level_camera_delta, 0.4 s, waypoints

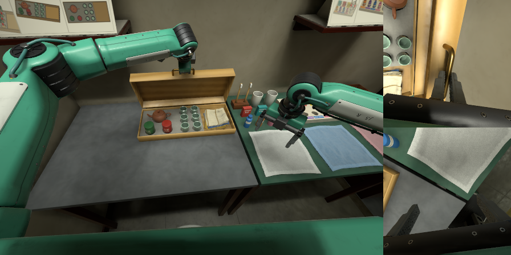R 309 442 347, 0 100 0, 73 0 -68, 110. L -37 333 653, -7 78 62, -8 -62 78, 10. Base. Head -3 49. Camera 623, 0 75 66, 100 0 0

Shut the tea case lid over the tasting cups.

R499500501500500500499 L503515456503499500498 B500500500
